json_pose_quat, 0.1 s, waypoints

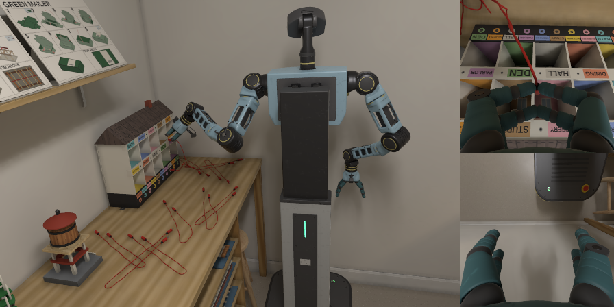R 264 -199 728, 0 0 -100, 0 100 0, 112, tips 19 -66 131, 19 66 131, -19 66 131, -19 -66 131. L 84 704 1085, 0 72 -69, -100 0 0, 2, tips 19 8 109, 19 -10 109, -19 -5 107, -19 5 108. Base. Camera -1554 -120 1681, 89 27 -36, 26 -96 -8
{"right": {"position": [0.264, -0.199, 0.728], "rotation": [0.000, 0.000, -1.000, 0.001], "gripper": 0.112, "thumb": [0.019, -0.066, 0.131], "index": [0.019, 0.066, 0.131], "middle": [-0.019, 0.066, 0.131], "ring": [-0.019, -0.066, 0.131]}, "left": {"position": [0.084, 0.704, 1.085], "rotation": [0.277, -0.651, 0.649, 0.279], "gripper": 0.002, "thumb": [0.019, 0.008, 0.109], "index": [0.019, -0.010, 0.109], "middle": [-0.019, -0.005, 0.107], "ring": [-0.019, 0.005, 0.108]}, "base": [0.000, 0.000, 0.000]}

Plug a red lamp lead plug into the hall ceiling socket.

{"right": {"position": [0.264, -0.200, 0.727]}, "left": {"position": [0.085, 0.705, 1.086], "rotation": [0.279, -0.650, 0.650, 0.278], "gripper": 0.000, "thumb": [0.019, 0.001, 0.104], "index": [0.019, 0.001, 0.101], "middle": [-0.019, 0.003, 0.101], "ring": [-0.019, -0.003, 0.102]}, "base": [0.001, 0.000, 0.000]}
